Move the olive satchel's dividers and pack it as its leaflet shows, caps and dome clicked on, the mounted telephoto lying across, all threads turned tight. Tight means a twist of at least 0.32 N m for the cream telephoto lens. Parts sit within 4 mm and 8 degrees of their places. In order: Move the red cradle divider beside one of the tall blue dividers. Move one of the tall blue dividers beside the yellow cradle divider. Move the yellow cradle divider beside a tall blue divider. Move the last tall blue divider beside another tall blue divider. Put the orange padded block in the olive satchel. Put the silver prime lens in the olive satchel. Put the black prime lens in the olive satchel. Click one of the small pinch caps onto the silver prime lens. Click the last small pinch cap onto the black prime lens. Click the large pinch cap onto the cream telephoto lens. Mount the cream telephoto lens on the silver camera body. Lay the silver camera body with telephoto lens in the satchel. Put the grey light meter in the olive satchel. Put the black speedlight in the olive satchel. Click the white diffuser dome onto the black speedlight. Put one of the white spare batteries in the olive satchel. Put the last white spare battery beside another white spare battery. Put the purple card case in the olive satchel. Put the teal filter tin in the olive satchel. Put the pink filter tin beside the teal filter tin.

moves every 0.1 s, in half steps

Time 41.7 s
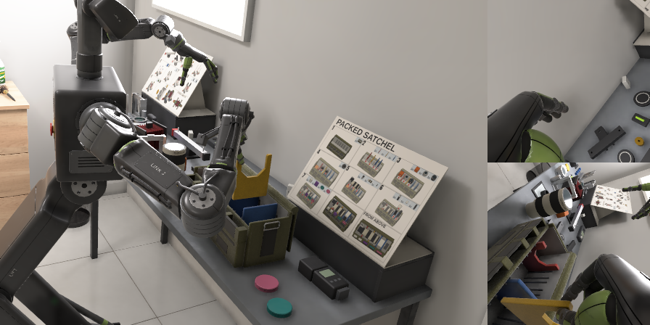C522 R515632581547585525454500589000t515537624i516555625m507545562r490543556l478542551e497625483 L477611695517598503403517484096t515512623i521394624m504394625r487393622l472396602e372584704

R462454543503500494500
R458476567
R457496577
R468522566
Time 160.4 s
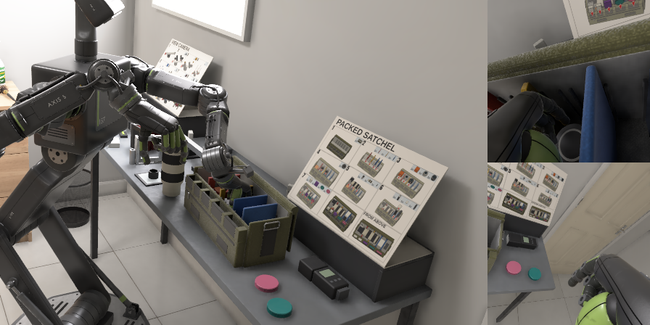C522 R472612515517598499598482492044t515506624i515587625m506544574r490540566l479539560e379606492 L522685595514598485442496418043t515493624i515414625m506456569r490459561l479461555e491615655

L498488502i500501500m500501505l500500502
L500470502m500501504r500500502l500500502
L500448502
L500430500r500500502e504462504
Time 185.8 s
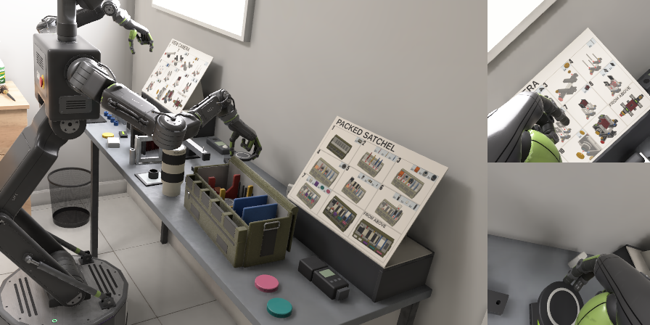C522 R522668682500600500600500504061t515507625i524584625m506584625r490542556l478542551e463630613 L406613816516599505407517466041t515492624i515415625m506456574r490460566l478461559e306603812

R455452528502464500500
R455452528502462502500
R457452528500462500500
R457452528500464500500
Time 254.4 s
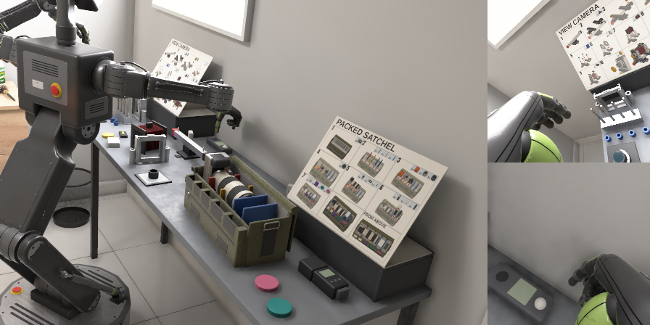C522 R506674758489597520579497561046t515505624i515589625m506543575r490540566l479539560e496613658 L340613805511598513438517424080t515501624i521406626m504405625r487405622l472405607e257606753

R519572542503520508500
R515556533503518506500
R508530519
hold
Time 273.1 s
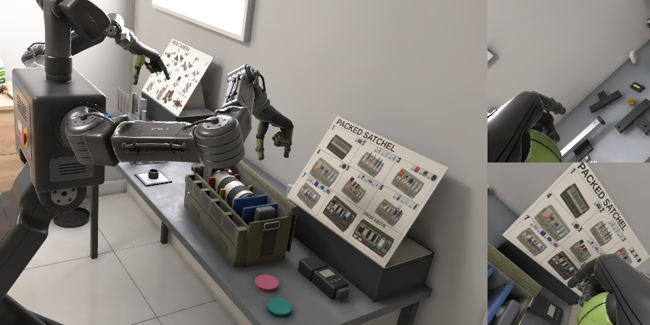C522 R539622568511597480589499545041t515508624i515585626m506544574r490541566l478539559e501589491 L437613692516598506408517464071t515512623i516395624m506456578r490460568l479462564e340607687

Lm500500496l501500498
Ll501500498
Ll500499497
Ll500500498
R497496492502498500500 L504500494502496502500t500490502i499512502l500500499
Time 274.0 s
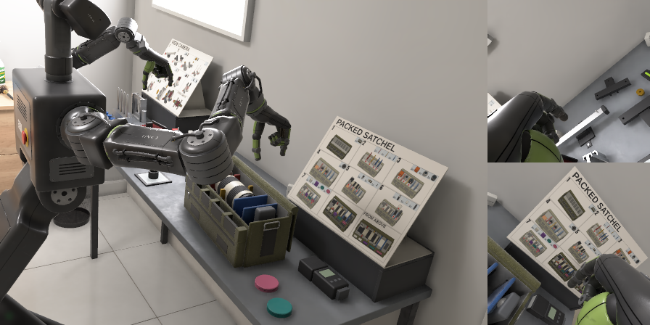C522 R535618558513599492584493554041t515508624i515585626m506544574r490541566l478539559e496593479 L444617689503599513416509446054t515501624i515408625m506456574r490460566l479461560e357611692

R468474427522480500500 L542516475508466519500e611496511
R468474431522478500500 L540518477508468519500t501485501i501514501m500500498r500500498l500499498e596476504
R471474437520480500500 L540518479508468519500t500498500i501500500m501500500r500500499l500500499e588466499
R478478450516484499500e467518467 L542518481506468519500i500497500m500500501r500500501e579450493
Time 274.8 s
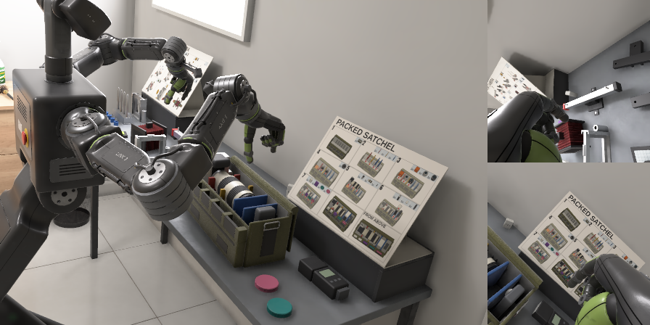C522 R528613543513598512574482565041t515508624i515585626m506544574r490541566l478539559e478603458 L461625681469594517451499413050t515497625i515409626m506456574r490460566l479461560e394591689

L538518481507468517500e578440454
R496496500 L540518481506468519500e581448447
L540518483506468519500e583460441
L533514487507474513500e569472446
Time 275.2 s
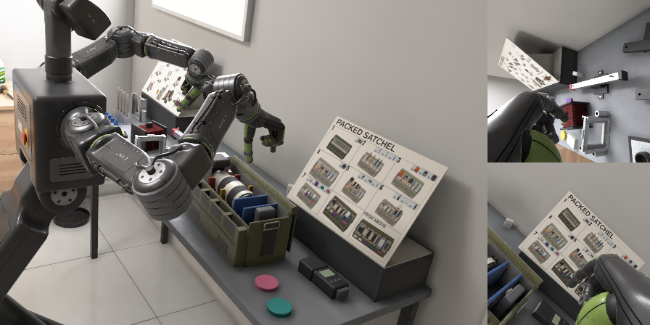C522 R528613543513598512574482565041t515508624i515585626m506544574r490541566l478539559e478603458 L470629677453587512474499404050t515498625i515409626m506456574r490460566l479461560e412580678

L515508493503486506500
hold
L494500501
hold
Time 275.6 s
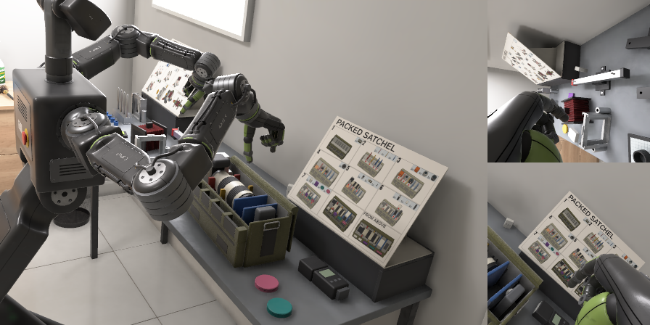C522 R528612543513598512574482565041t515508624i515585626m506544574r490541566l478539559e478603458 L471630676451587511477500403050t515498625i515409626m506456574r490460566l479461560e416579674

hold
hold
R500500500
hold
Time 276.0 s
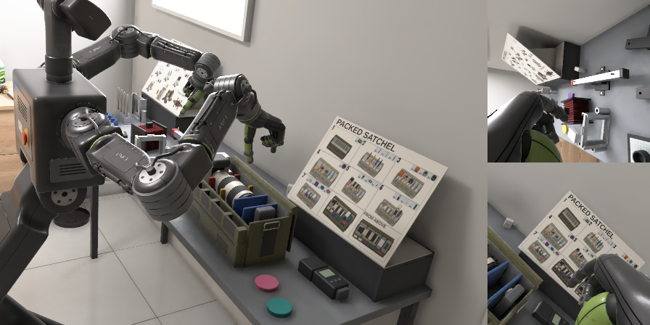C522 R528613543513598512574482565041t515508624i515585626m506544574r490541566l478539559e478603458 L471630676451587511477500403050t515498625i515409626m506456574r490460566l479461560e416579674

hold
hold
B501498496
B505494486
B509490474
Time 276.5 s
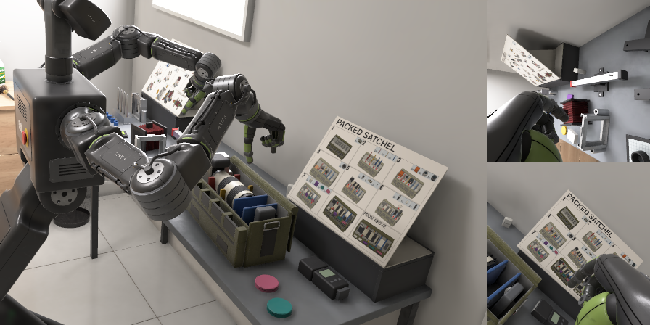C522 R528612541514598511575482564041t515508624i515585626m506544574r490541566l478539559e477603456 L473630675452587512475500403050t515498625i515409626m506456574r490460566l479461560e419579673

B512485463
B515480453
B518476445
B520474437
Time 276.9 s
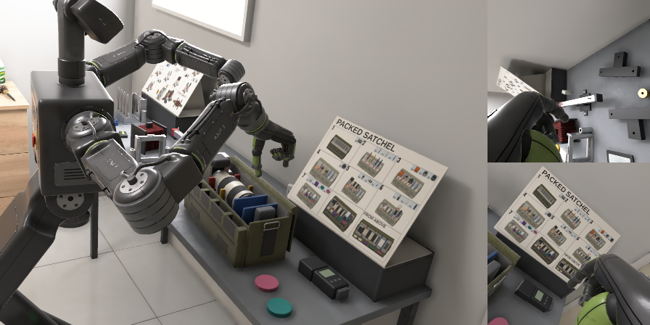C522 R534613519515598509583483553041t515508624i515585626m506544574r490541566l478539559e472603442 L498630659454587518462499407050t515498625i515409626m506456574r490460566l479461560e444579665

B522471430
B523469425
B524467423
B524467422
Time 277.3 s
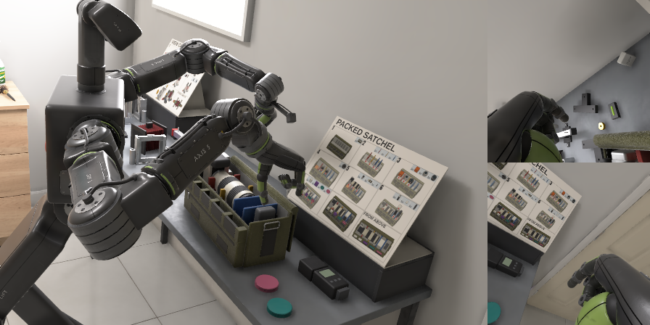C522 R537613487516598506591482537041t515508624i515585626m506544574r490541566l478539559e459603420 L527630631458587527446500416050t515498625i515409626m506456574r490460566l479461560e480579644

B524467422
B523468425
B522470429
B521473435
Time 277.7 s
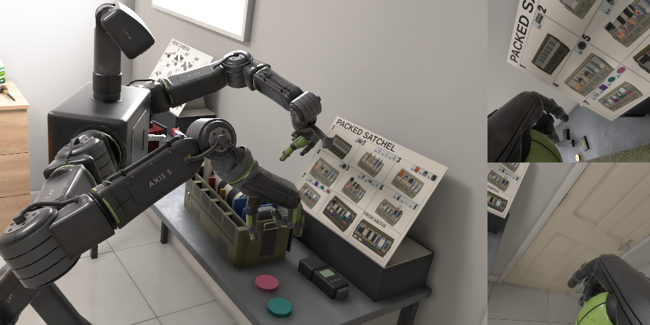C522 R531613448517598503597482515041t515508624i515585626m506544574r490541566l478539559e440603402 L556630591465587536428500431050t515498625i515409626m506456574r490460566l479461560e511579615

B519476442
B516480451
B512484461
B509489472
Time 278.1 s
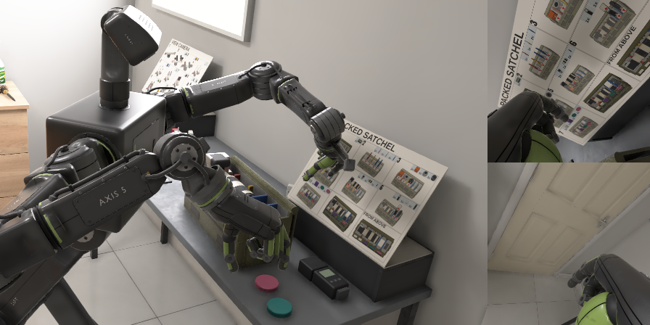C522 R521613420518598500598482497041t515508624i515585626m506544574r490541566l478539559e426603392 L571630556472586542417500445050t515498625i515409626m506456574r490460566l479461560e529579593

B505493483
hold
hold
hold
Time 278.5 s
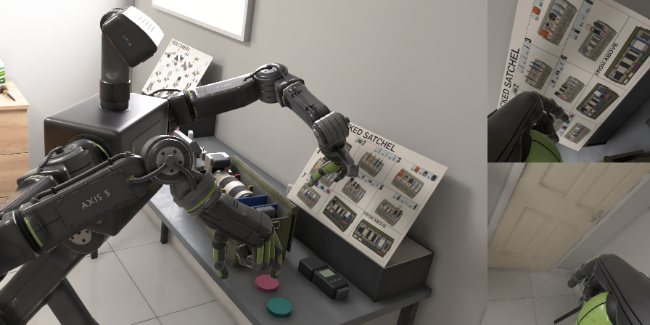C522 R518613416518598499598482494041t515508624i515585626m506544574r490541566l478539559e423603391 L572629550474587542415500447050t515498625i515409626m506456574r490460566l479461560e532579588

hold
hold
hold
hold
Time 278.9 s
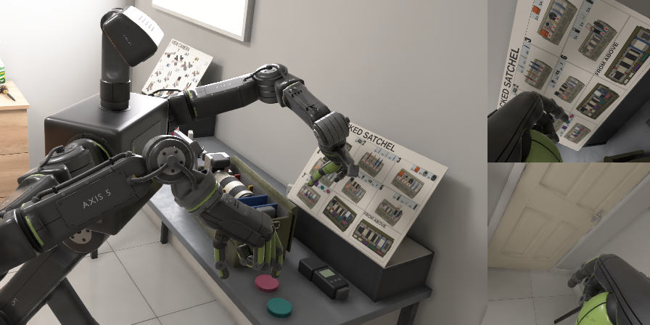C522 R519613415518598499598482494041t515508624i515585626m506544574r490541566l478539559e423603391 L572630550473587542415500447050t515498625i515409626m506456574r490460566l479461560e532579588

hold
hold
hold
L498520502e501500494
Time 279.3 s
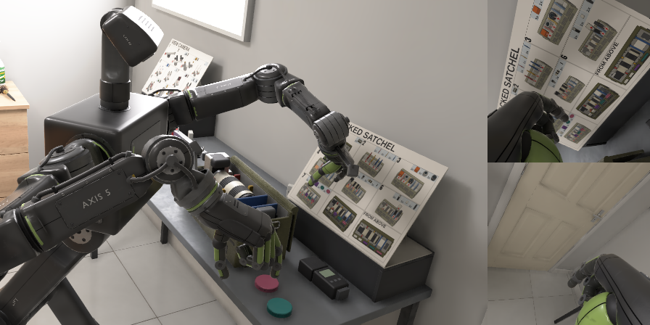C522 R519613416518598499598482494041t515508624i515585626m506544574r490541566l478539559e423603391 L572630551473587542415500447050t515498625i515409626m506456574r490460566l479461560e532579588

L500544500e501500490
L500564500e503502484
L500578500e507514485
L500588502e513532487
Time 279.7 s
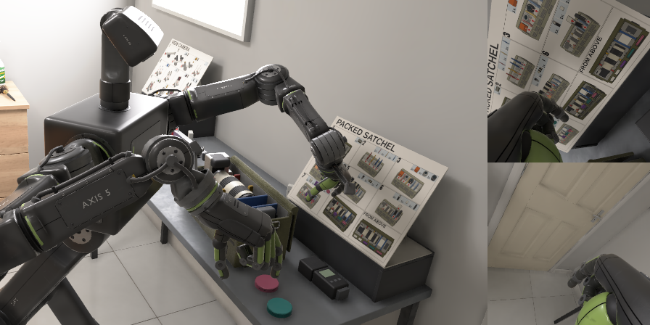C522 R519613415518598499598482494041t515508624i515585626m506544574r490541566l478539559e423603391 L572643550473587542415500447050t515498625i515409626m506456574r490460566l479461560e533580585

L500592504
L500592504500502498500
L500590502
L500590500
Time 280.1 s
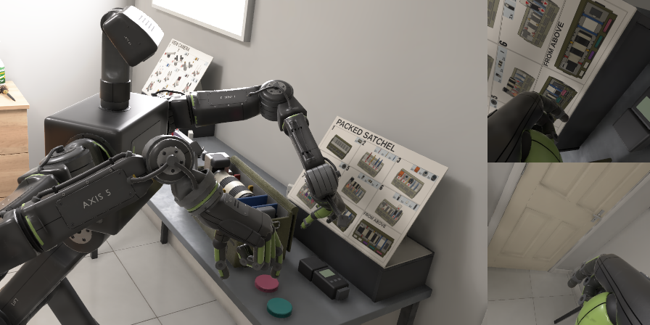C522 R519613416518598499598482494041t515508624i515585626m506544574r490541566l478539559e423603391 L573663550474587543414500448050t515498625i515409626m506456574r490460566l479461560e536591583

L500588502
L500580504
L500564502500500498500
L498536502
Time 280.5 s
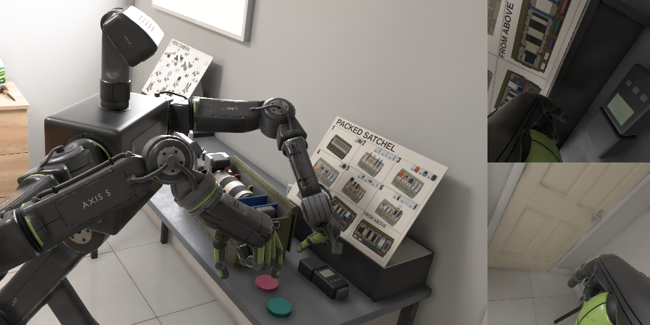C522 R519613415518598499598482494041t515508624i515585626m506544574r490541566l478539559e423603391 L573680550474587543414500448050t515498625i515409626m506456574r490460566l479461560e537602580

hold
hold
L500498504
L501504506
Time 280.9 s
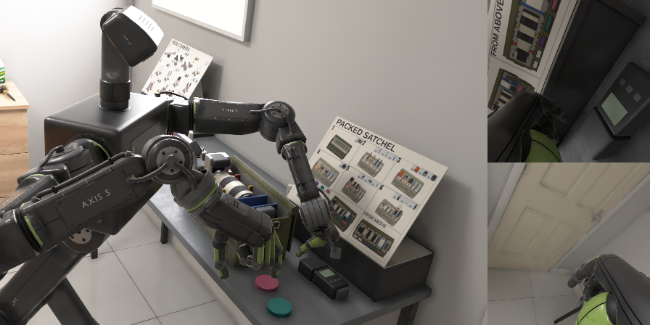C522 R518613415518598499598482494041t515508624i515585626m506544574r490541566l478539559e423603391 L573682550475587543414500448050t515498625i515409626m506456574r490460566l479461560e538603580

L504526518
L507546531
L504552524500502500500
L501546510
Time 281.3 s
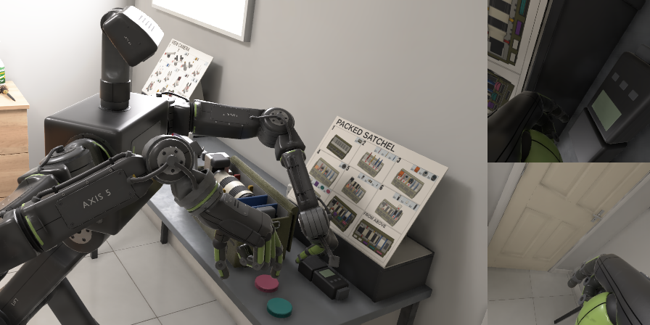C522 R519613416518598499598482494041t515508624i515585626m506544574r490541566l478539559e423603391 L574692554474587543414500449050t515498625i515409626m506456574r490460566l479461560e538608581

L498538502
L498528502
L498514502
hold
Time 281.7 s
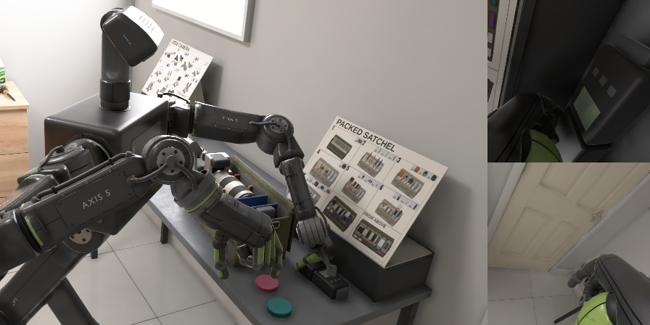C522 R519613415518598499598482494041t515508624i515585626m506544574r490541566l478539559e423603391 L574697554475587543414500449050t515498625i515409626m506456574r490460566l479461560e537612580

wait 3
L500498504
hold
L498498504
hold
